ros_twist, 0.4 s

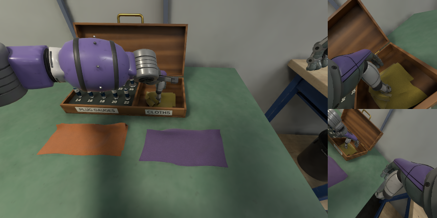R 449 -326 250, 0 1 -100, 95 31 1, 46, tips 15 16 124, 21 78 125, 4 78 125, -12 77 122. L 629 38 35, 10 -2 -99, -99 13 -10, 68, tips 15 -5 125, 21 -88 125, 4 -88 125, -12 -89 122. Base. Head 3 46. Camera 186 4 393, 70 3 -72, 5 -100 0

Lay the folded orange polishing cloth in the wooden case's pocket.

right_twist: {linear: {x: 0.000, y: 0.000, z: 0.000}, angular: {x: 0.00, y: 0.00, z: 0.00}}
right_gripper: {position: 0.047}
right_thumb: {thumb_x: 0.000, thumb_y: 0.000, thumb_z: 0.000}
right_index: {index_x: 0.000, index_y: 0.000, index_z: 0.000}
right_middle: {middle_x: 0.000, middle_y: 0.000, middle_z: 0.000}
right_ring: {ring_x: 0.000, ring_y: 0.000, ring_z: 0.000}
left_twist: {linear: {x: -0.014, y: 0.020, z: 0.003}, angular: {x: -0.02, y: -0.03, z: -0.30}}
left_gripper: {position: 0.068}
left_thumb: {thumb_x: 0.000, thumb_y: 0.000, thumb_z: 0.000}
left_index: {index_x: 0.000, index_y: 0.000, index_z: 0.000}
left_middle: {middle_x: 0.000, middle_y: 0.000, middle_z: 0.000}
left_ring: {ring_x: 0.000, ring_y: 0.000, ring_z: 0.000}
cmd_vel: {linear: {x: 0.000, y: 0.000}, angular: {z: 0.000}}
head: {pan: 0.00, tilt: 0.00}
